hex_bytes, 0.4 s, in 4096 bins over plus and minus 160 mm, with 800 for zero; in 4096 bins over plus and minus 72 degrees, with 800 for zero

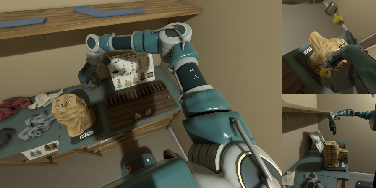R -260 399 342, 0 100 0, -75 0 -66, 20, tips 15 28 124, 23 63 125, 6 63 125, -10 43 56, -22 42 51. Base. Head -20 53. Camera 717, 0 80 59, 100 0 0

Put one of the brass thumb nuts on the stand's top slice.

7F582C801801800800F2180080080080080080080080080080080080080080080077AB91809800800
